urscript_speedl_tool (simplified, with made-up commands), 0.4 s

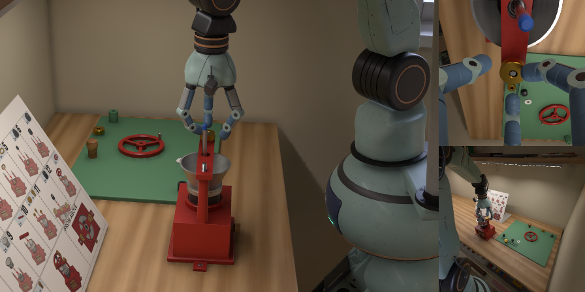R 1 487 1075, 0 100 0, -88 0 48, 41, tips 0 -32 147, 16 10 141, -29 18 147. Base. Camera 692, 2 44 90, 100 -4 0

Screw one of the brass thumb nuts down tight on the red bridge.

speedl(in_tool([0.000, 0.000, 0.000, 0.00, 0.00, 0.00]), a=5)
rq_move(169)
set_thumb([0.000, 0.000, 0.000])
set_index([-0.033, -0.015, -0.002])
set_middle([0.003, -0.004, 0.000])
set_base([0.000, 0.000, 0.000])
